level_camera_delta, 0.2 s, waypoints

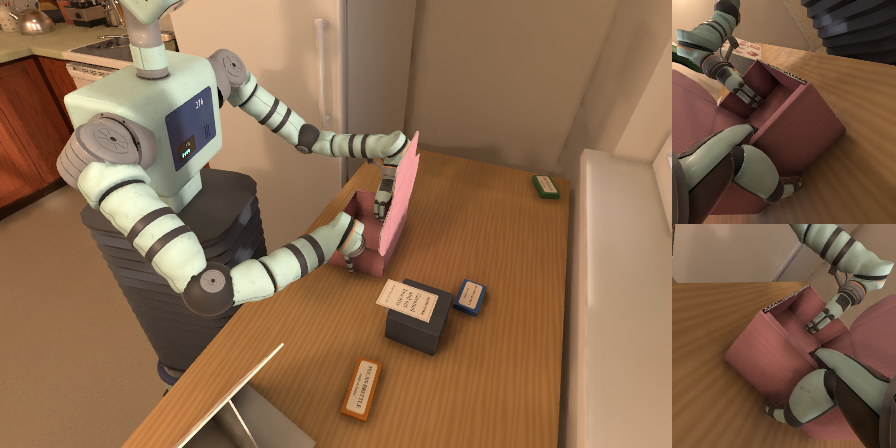R 33 700 689, -1 100 -4, 43 4 90, 20, tips 13 23 104, 17 55 105, 3 55 105. L 122 701 898, 3 100 5, 33 -6 94, 16, tips 13 -25 104, 18 -53 105, 4 -53 104. Base. Camera 1497, -1 63 77, 100 2 0

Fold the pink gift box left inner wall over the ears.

R500490500501500499507t500496500i500505500m500505500 L495485500499500500510t500504500i500494501m500494501 B501499500
